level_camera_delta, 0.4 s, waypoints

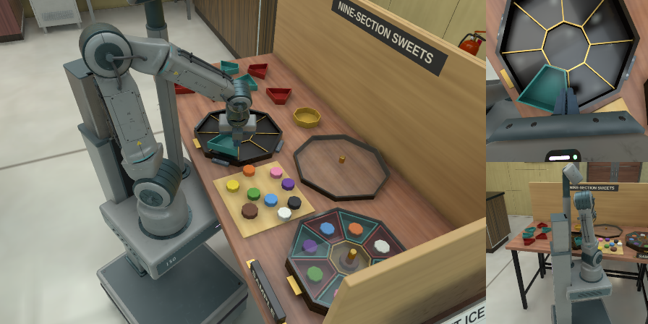R 0 732 862, 0 96 27, 100 0 1, 2. Base. Camera 790, 2 69 72, 100 -3 0

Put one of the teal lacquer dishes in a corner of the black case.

R502523498500500500498
